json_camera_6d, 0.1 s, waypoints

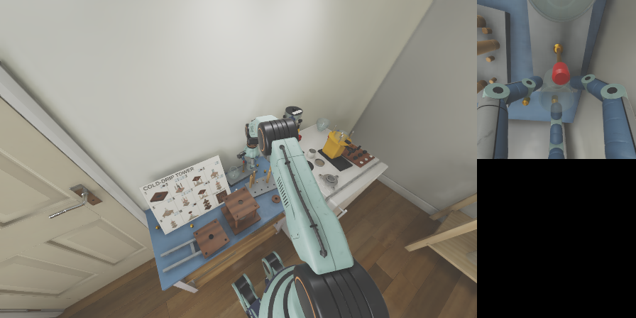R 75 26 995, 0 69 73, -12 -72 68, 45, tips 0 -31 146, 26 15 146, -26 15 146. Base. Camera 811, 0 -69 -73
{"arm": {"position": [0.075, 0.026, 0.995], "rotation": [-0.993, 0.089, -0.083, -0.122, -0.723, 0.680], "gripper": 0.045, "thumb": [0.000, -0.031, 0.146], "index": [0.026, 0.015, 0.146], "middle": [-0.026, 0.015, 0.146]}, "base": [0.000, 0.000, 0.000]}

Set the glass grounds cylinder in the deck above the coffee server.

{"arm": {"position": [0.075, 0.025, 0.996], "rotation": [-0.994, 0.082, -0.076, -0.112, -0.724, 0.681], "gripper": 0.024, "thumb": [0.000, -0.006, 0.136], "index": [-0.004, -0.002, 0.130], "middle": [0.004, -0.002, 0.130]}, "base": [0.001, 0.000, 0.001]}
